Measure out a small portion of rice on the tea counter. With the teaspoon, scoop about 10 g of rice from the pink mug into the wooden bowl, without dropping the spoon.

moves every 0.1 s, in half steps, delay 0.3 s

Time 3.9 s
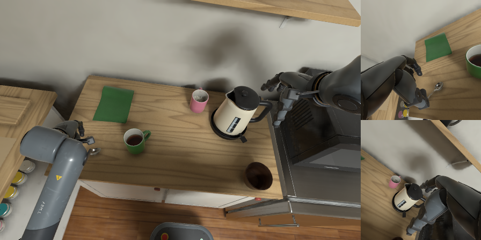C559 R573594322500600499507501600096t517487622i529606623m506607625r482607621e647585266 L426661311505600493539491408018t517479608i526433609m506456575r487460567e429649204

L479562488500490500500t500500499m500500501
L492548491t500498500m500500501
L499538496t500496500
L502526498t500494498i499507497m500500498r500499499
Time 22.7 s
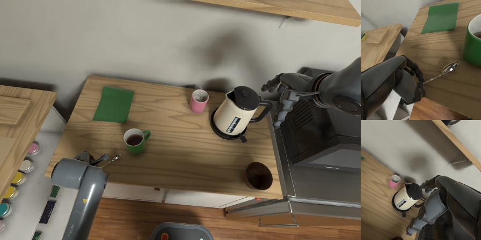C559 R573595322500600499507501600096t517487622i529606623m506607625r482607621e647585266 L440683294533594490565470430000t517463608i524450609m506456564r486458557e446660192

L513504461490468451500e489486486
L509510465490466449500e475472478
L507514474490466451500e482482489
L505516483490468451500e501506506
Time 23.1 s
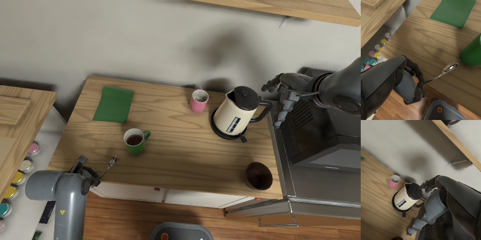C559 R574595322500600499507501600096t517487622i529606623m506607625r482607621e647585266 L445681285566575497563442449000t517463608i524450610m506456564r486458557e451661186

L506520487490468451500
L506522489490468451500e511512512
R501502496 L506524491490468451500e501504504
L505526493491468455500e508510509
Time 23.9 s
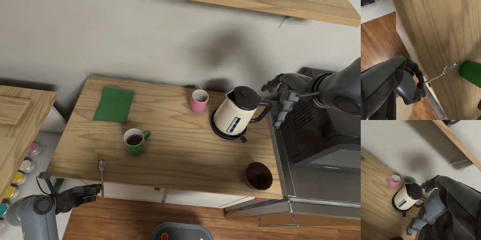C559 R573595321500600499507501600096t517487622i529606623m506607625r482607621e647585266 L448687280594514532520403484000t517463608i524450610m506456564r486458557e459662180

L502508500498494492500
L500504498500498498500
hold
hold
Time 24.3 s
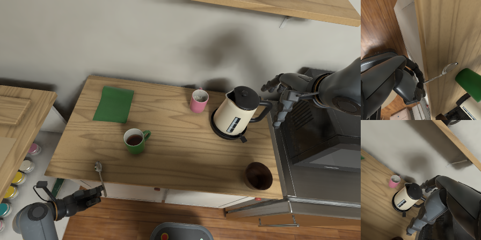C559 R573595322500600499507501600096t517487622i529606623m506607625r482607621e647585266 L448690281590498543503401489000t517463608i524450610m506456564r486458557e462664181

L502500498
hold
R501500496
hold
L502500500
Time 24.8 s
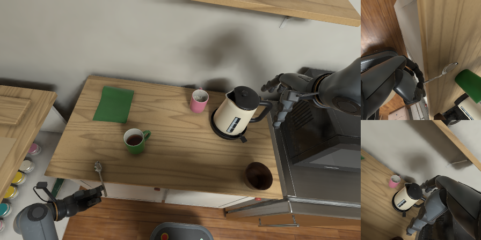C559 R573595321500600499507501600096t517487622i529606623m506607625r482607621e647585266 L448690281590498544503401489000t517463608i524450610m506456564r486458557e462664181

hold
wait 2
L500508500i499510492m500499499
L500516502t502489494i499509493
L502516502
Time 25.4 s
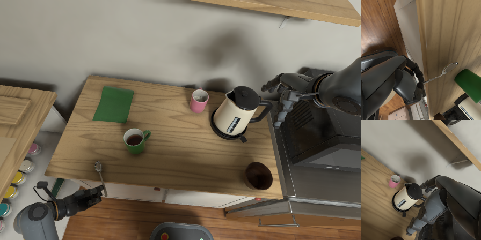C559 R573595321500600499507501600096t517487622i529606623m506607625r482607621e647585266 L448690281590498544503401489000t517463608i524450610m506456564r486458557e462664181

L502514500t502490495i499509494
L502512498t502491495
L502510498t501493497i499506496
Lt501498499i500502499
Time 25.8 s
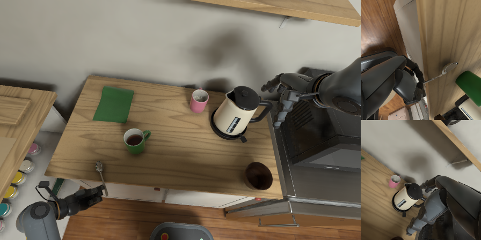C559 R573595322500600499507501600096t517487622i529606623m506607625r482607621e647585266 L448692282590497544503401489000t517463608i524450609m506455563r486458557e462664182

Lt500501500i500499500
L500502498t500502500
Lt500503500i500497500
Lt500506500i501491500m500501505r500501504
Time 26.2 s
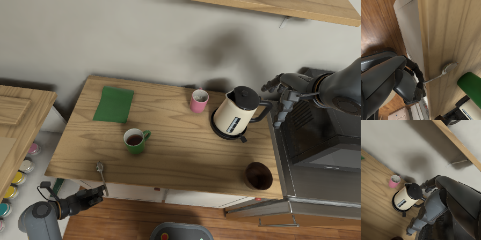C559 R573595321500600499507501600096t517487622i529606623m506607625r482607621e647585266 L449694282590498544503401489000t517463608i524450610m506455563r486458557e462665182

Lt500511501i501486500m500500506r500502506
Lt500508501i501489500m500500506r500502507
Lt500503500m500500506r500501505
Lr500500504
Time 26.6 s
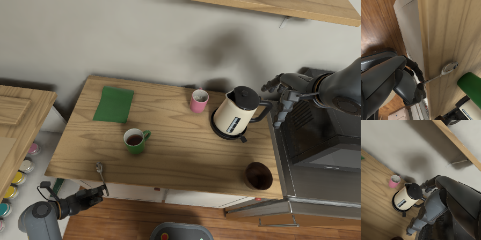C559 R573595321500600499507501600096t517487622i529606623m506607625r482607621e647585266 L448694282590498544503401489001t517467608i525445609m506455566r487458559e462665182

Lm500501504
L495502495t500499499
L490504492r500500501
L488506490m500500501
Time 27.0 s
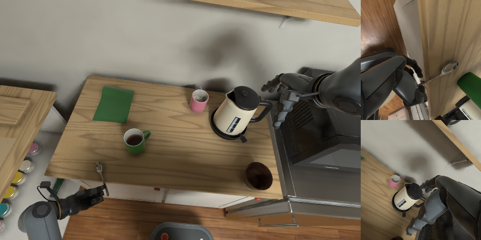C559 R573595321500600499507501600096t517487622i529606623m506607625r482607621e647585266 L448694282590498544503401489010t517472608i525436610m506456573r487460566e462665182

L488506490
hold
hold
hold
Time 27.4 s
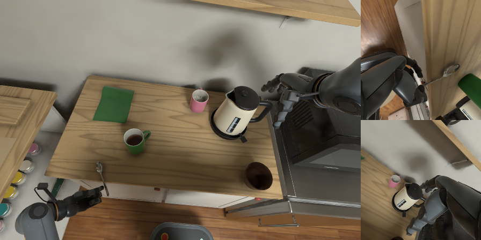C559 R573595321500600499507501600096t517487622i529606623m506607625r482607621e647585266 L446695281590498544503401489009t517471607i525436610m506456575r487460567e461664182

L504496489498500502500
L505494483496500503500
L503496485498500502500
hold
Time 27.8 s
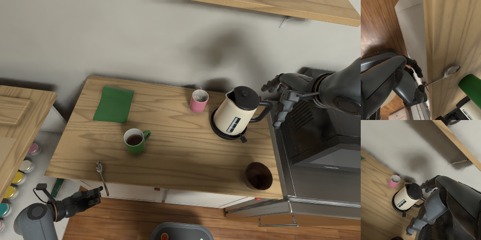C559 R573595322500600499507501600096t517487622i529606623m506607625r482607621e647585266 L446694280590498544503401490009t517471607i525436610m506456575r487460567e461664181

L502500498
hold
hold
Lt500503504i500495505m500500504
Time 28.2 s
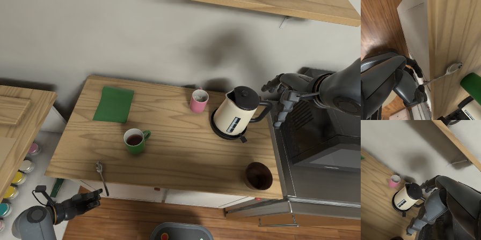C559 R573595321500600499507501600096t517487622i529606623m506607625r482607621e647585266 L446694279590500544504401491009t517471607i525436610m506456575r487460567e461663180

Lt499514513i501483514m500495523
Lt500529516i503467515m500478541
Lt500534511i503467509m500445544
Lt501529502i502475500m500447527
Lm500459509
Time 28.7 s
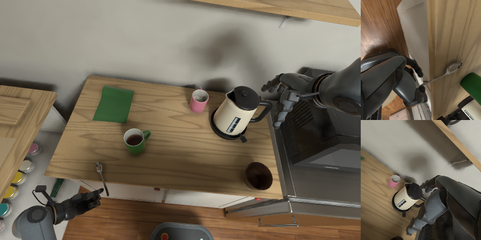C559 R573595321500600499507501600096t517487622i529606623m506607625r482607621e647585266 L446693279590500544504401490022t516479616i526425620m506455589r487460567e461663180

Lm500481499
Lm500491499
hold
Lm500499500
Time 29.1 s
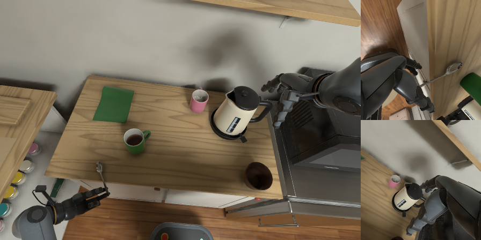C559 R573595321500600499507501600096t517487622i529606623m506607625r482607621e647585266 L446694279590500544504401491096t517512622i529394624m506399625r487460567e461663180

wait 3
Lt500489502i500504501m500505500
L501504496500502500500t500483502i499510501m500511500
L502504498t500483501i499511501m500513500
L504502499t500488500i499512500m500513500
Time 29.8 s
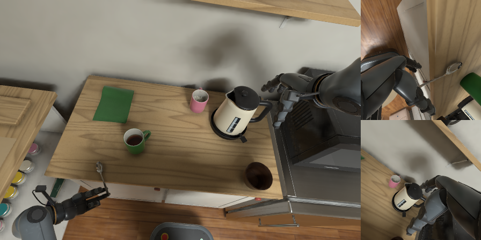C559 R573595321500600499507501600096t517487622i529606623m506607625r482607621e647585266 L446694279590500544504401491096t517511622i529395624m506394624r487460567e461663180

L506500501t500489500i499512500m500512500
L506500501t500486500i499512500m500512500
L506502499t500483500i499512500m500512500
L506502499t500487500i499512500m500512500
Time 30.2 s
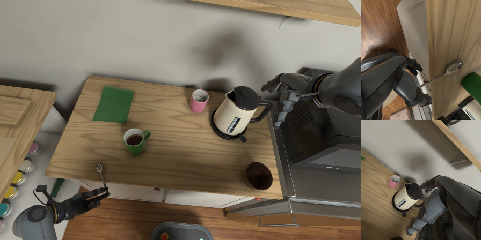C559 R573595321500600499507501600096t517487622i529606623m506607625r482607621e647585266 L447694279590500543504401491066t517493624i528410625m506410624r487460567e461663180

Lt500491500i499512500m500512500
Lt500493500i499512500m500512500
Lt500499500i500505500m500510500
Lt500498500i499505500m500505500
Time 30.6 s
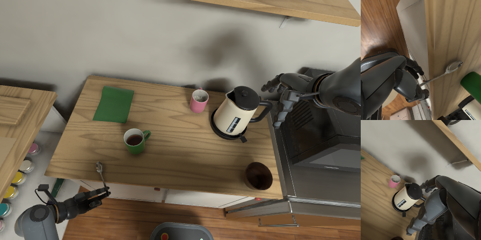C559 R573595321500600499507501600096t517487622i529606623m506607625r482607621e647585266 L448694279590500543504401491035t517476624i526425625m506425624r487460567e462663180

Li500502500m500501500
Lt501490498i499506499m500503499r500500498
Lt500499500i500501500m500501500r500501500
L500502498t500492498i500505499m500505499r500500499
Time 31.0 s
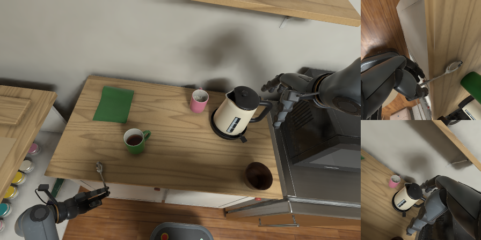C559 R573595321500600499507501600096t517487622i529606623m506607625r482607621e647585266 L448694279590500543504401491024t517473624i525432625m506433624r487460567e462663180

Lt499504501i500499501m500500501r500500501
Li500499500
hold
Lt500502500m500499500
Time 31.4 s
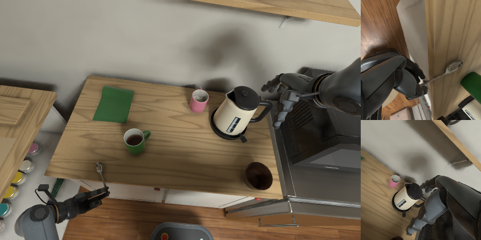C559 R573595321500600499507501600096t517487622i529606623m506607625r482607621e647585266 L448694279590500543504401491014t517467623i525436624m506437624r487460566e462663180

hold
L504500499
Lt500495500i500504500m500505500
hold
Li500504500m500505500
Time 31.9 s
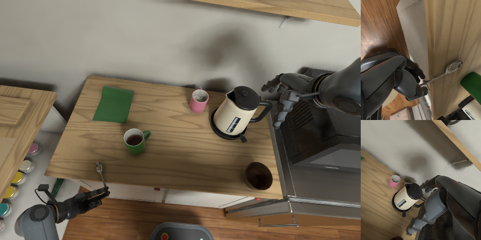C559 R573595321500600499507501600096t517487622i529606623m506607625r482607621e647585266 L448694279590500543504401491021t517472623i525434624m506435625r487460567e462663180

Lt500496500i500505500m500506500
Lt500496500m500505500
L502502498t500496500i500505500m500506500
Lt500496500i500505500m500506500
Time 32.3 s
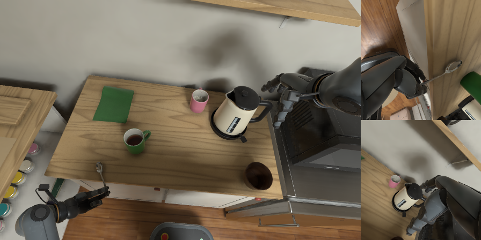C559 R573595321500600499507501600096t517487622i529606623m506607625r482607621e647585266 L448694279590500543504401491011t517467623i525439625m506441625r487460567e462663180

Lt500496500i500505500
Lt500501500i500505500m500501499
Lt501494498i500502499m500504498
Lt502484494i500505497m500508495r500500498
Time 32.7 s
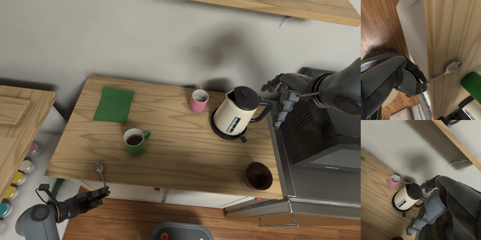C559 R573595321500600499507501600096t517487622i529606623m506607625r482607621e647585266 L448694279590500543504401491002t517464624i524444625m506446626r487460567e462663180

Lt503475490i499509495m500512494r500500497
Lt503475489i499509496m500513493
Lr500500497
L502498498t504477490m500514493r500500497
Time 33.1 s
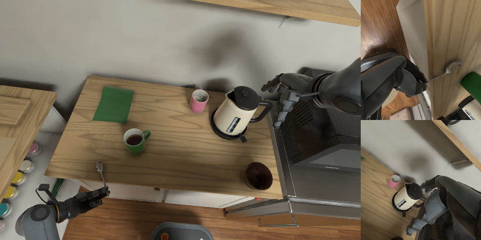C559 R573595321500600499507501600096t517487622i529606623m506607625r482607621e647585266 L448694279590500543504401490000t516462623i524448623m506447625r487460565e462663180

L502494498
L499490496r500500497
L499484496
L502486498
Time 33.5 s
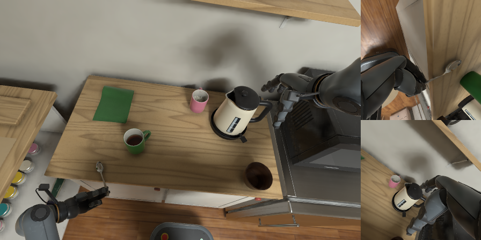C559 R573595321500600499507501600096t517487622i529606623m506607625r482607621e647585266 L448693279590500543504401490000t516461623i524448623m506447625r487460561e462663180

Li499509496m500512493r500499498
hold
hold
L500490498r500499498
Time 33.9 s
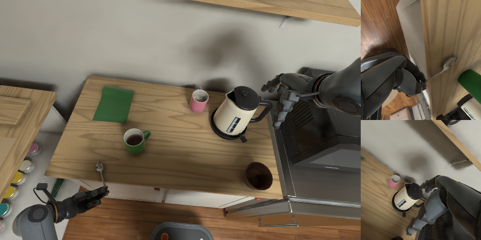C559 R573595321500600499507501600096t517487622i529606623m506607625r482607621e647585266 L448690279590500543504401491000t517461623i524448624m506448625r487459559e461663179

L500478498
L501466496502500502500
L502452498505500503500i499511495r500499500
L500444502509500502500
L501446504511500504500
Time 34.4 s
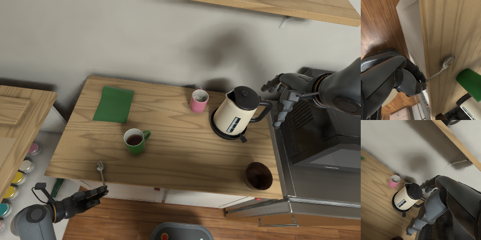C559 R573595321500600499507501600096t517487622i529606623m506607625r482607621e647585266 L448687279590500543504401490000t517461623i524447624m506449624r487458557e461662179

L501458504511500504500
L501470504509500504500
L500484502
Li499512495m500510495
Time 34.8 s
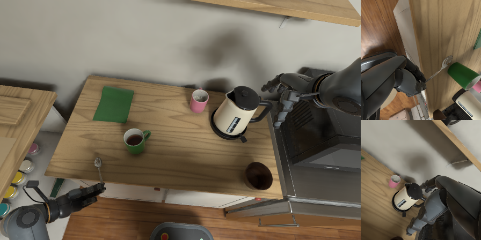C559 R573595321500600499507501600096t517487622i529606623m506607625r482607621e647585266 L448675280590500543508402484000t517461623i524447624m506449624r486457557e460661178

hold
hold
L508502511512504508500t503473487i499514493m500512493
L513502524522508516500t503472487i499515493
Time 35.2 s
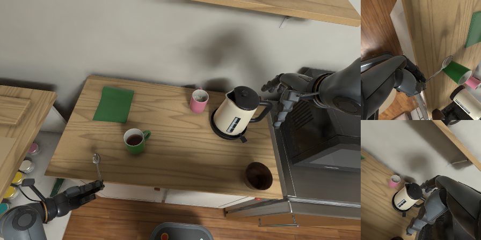C559 R573595321500600499507501600096t517487622i529606623m506607625r482607621e647585266 L448672281590500543509402482000t517461623i524447624m506449624r486457557e460661178

L514490540523508522500t503471486i499516492m500513492
L516474550523508526500i499516493e483518548
L522462559528510529500
L529456566533512530500m500513493
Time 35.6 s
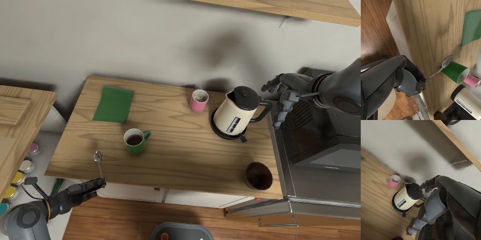C559 R573595321500600499507501600096t517487622i529606623m506607625r482607621e647585266 L450672285592503540516405472000t517460623i524447624m506449624r486457557e460663181

L536448570539514531500
L546442577543516534500
L557434580552518537500
L565428581558520537500
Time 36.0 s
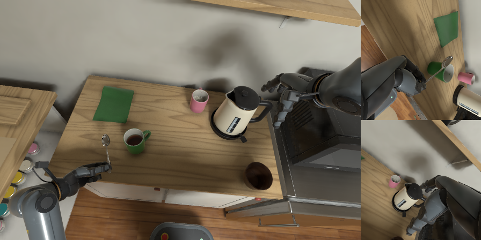C559 R573595321500600499507501600096t517487622i529606623m506607625r482607621e647585266 L455664299593516534532420449000t517460623i524447624m506449624r486457557e457666190

L574420583565520538500
L579416580571522539500
L578416576575522540500
L574416573580518541500
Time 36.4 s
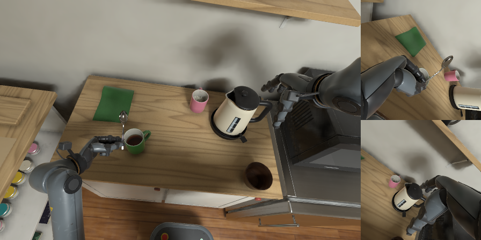C559 R573595321500600499507501600096t517487622i529606623m506607625r482607621e647585266 L468649317591529529539458418000t517460623i524447624m506449624r486457557e455669203

L569420572586516544500
L563428569589514546500
L552440567587510548500
L546448568587506550500e487480590
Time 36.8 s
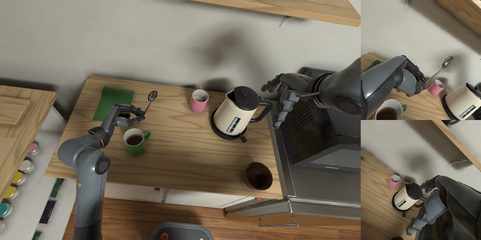C559 R573595321500600499507501600096t517487622i529606623m506607625r482607621e647585266 L484631335585539535528522407000t517460623i524447624m506449624r486457557e454671220

L541464561583504549500e476470582
L537478554575502548500e472462573
L536488550569500548500e493470577
L540494549567500550500e527484584
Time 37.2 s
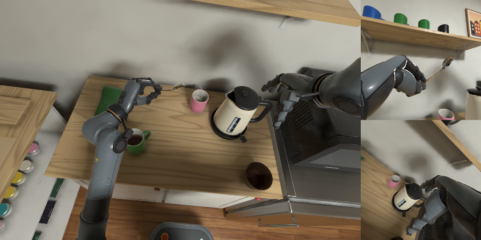C559 R574595321500600499507501600096t517487622i529606623m506607625r482607621e647585266 L494619349575540552505576435000t517460623i524447624m506449624r486457557e452668232

L548502548567502552500
L562508547573506559500
L572514545576508564500
L575520538574510565500
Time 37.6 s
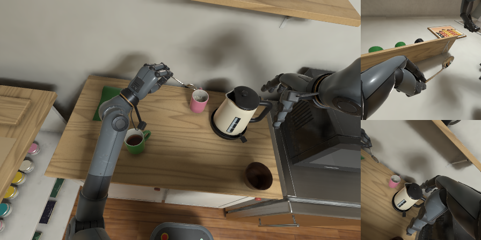C559 R573595321500600499507501600096t517487622i529606623m506607625r482607621e647585266 L504615363560531574466593488000t517460623i524447624m506449624r486457557e453663248

L577524530570514566500
L573526520565516562500
L568528513563518559500
L562530506556520554500
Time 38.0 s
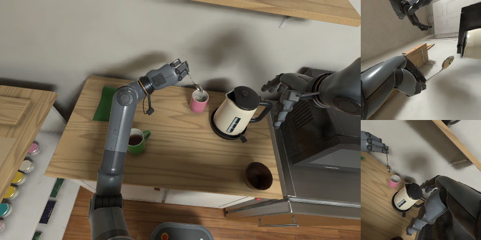C559 R574595322500600499507501600096t517487622i529606623m506607625r482607621e647585266 L519618374555513582429560538000t517460623i524447624m506449625r486457557e463658264

L555528499551522549500i499516492
L546526493543522542500
L539526490538520537500
L532524487535520534500
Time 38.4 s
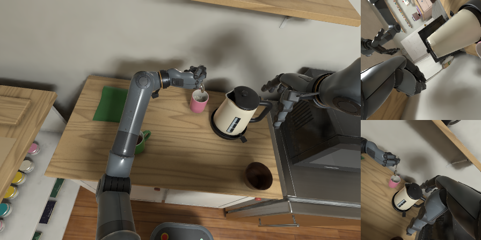C559 R574595321500600499507501600096t517487622i529606623m506607625r482607621e647585266 L535624377564501577423503564000t517460623i524447624m506449625r486457557e466651274

L527522484531520531500
L522520486523518526500
L518516486518516521500
L513516485516514517500
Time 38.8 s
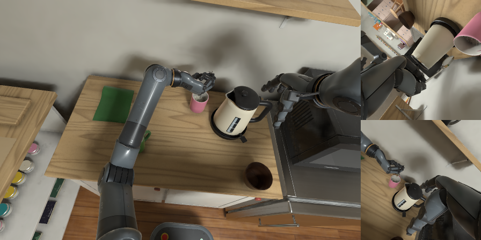C559 R574595321500600499507501600096t517487622i529606623m506607625r482607621e647585266 L543629375576499565439463570000t517460623i524447624m506449625r486457557e467646278

L511514486515512515500
L509514486513512514500
L509510486511510512500
L506508489505506507500
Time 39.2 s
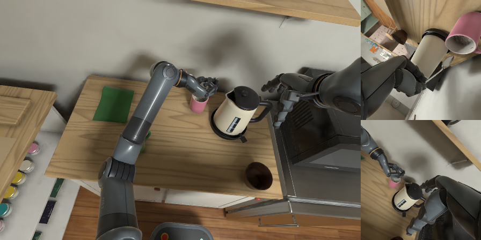C559 R574595321500600499507501600096t517487622i529606623m506607625r482607621e647585266 L547633372583503556454445570000t517460623i524447624m506449625r486457557e468644280

hold
hold
L499500496500500500500
hold
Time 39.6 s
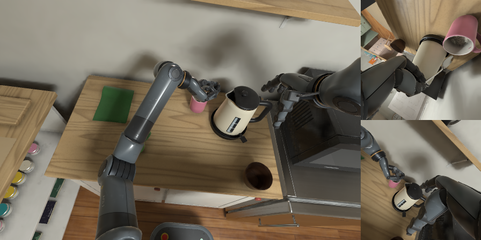C559 R574595321500600499507501600096t517487622i529606623m506607625r482607621e647585266 L549635370586505551463437569000t517460623i524447624m506449625r486457557e468643281

L502506498500496498500
L502516500497490496500
L502528502495484495500
L501540504493478493500
L499546506491474494500
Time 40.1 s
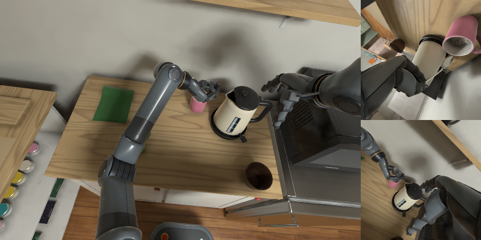C559 R574595321500600499507501600096t517487622i529606623m506607625r482607621e647585266 L549637370584505554460439568000t517460623i524447624m506449625r486457557e468644280

L501548506491474494500i499517491m500512493
L501546506493476493500
L501542504495478495500e509512494
L500538500498484500500e508506498
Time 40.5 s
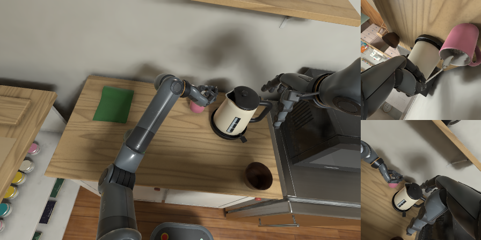C559 R574595321500600499507501600096t517487622i529606623m506607625r482607621e647585266 L549645373575505566447445564000t517460623i524447624m506449625r486457557e468649276

L500532498503490504500
L502528498503494504500
L500522500502496502500
L494514501500498500500
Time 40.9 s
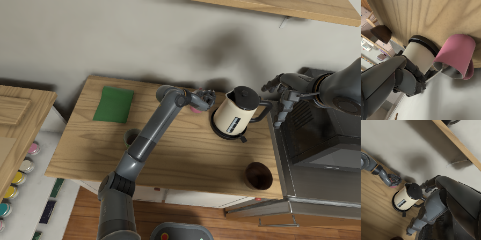C559 R574595321500600499507501600096t517487622i529606623m506607625r482607621e647585266 L549654375565506576437448558000t517461623i524448623m506449625r486457557e467655271

L491508504498498498500
L487502509497498496500
L485496509497500496500
L491494504502500502500
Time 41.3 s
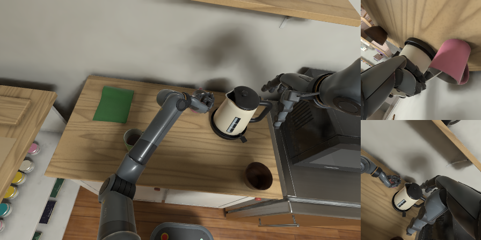C559 R574595321500600499507501600096t517487622i529606623m506607625r482607621e647585266 L548658375563506577436447556000t516461623i524448623m506449625r486457557e468656269

L500496498508500511500
L508500488516502519500
L513502481523504524500
L514508479527506525500
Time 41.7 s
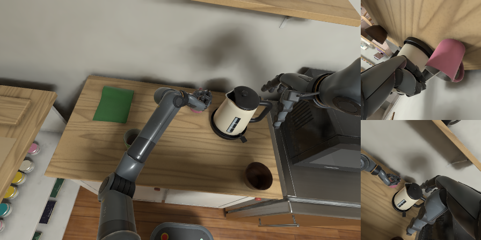C559 R573595321500600499507501600096t517487622i529606623m506607625r482607621e647585266 L546657377563505578436446555000t516460623i524447623m506449625r486457557e467655270

L516512476528506527500
L516516476528506527500
L514516477530508527500
L512514477530510527500
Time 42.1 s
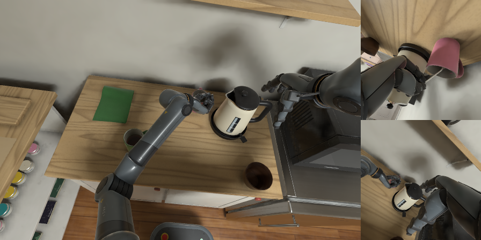C559 R574595321500600499507501600096t517487622i529606623m506607625r482607621e647585266 L549659373565503576452425545000t516460623i524448623m506449625r486457557e465655269

L508514478527512525500
L504512479527514523500e486480513
L502510479529514521500t505472487e469464518
L498510482529514523500e466456523
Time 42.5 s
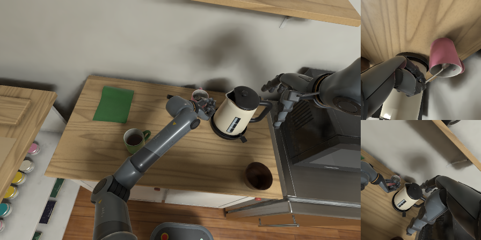C559 R574595321500600499507501600096t517487622i529606623m506607625r482607621e647585266 L552662369570500571471409529000t516460623i524448623m506449625r486457557e462656267

L496510482529514523500e470456522
L497512484531512520500e474458522
L497514486533512520500e482462520
L496516489533510520500e489468518
